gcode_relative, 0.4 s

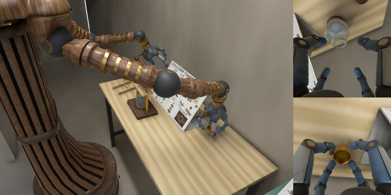R 806 -408 767, 0 0 -100, 59 81 1, 68, tips 0 -44 179, 44 0 179, 0 43 179, -43 0 179. L 757 200 914, 54 -4 -84, -28 93 -22, 123, tips 0 71 179, 72 0 179, 0 -72 179, -72 0 179. Base. Camera 91 -1104 1642, 32 75 -58, 92 -39 0

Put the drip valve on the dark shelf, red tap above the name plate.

T1 G91 G1 X0.0 Y0.0 Z0.0 A0.0 B0.0 C0.0 S67.6
T2 G91 G1 X10.3 Y3.5 Z-40.3 A-10.1 B2.1 C16.4 S124.0
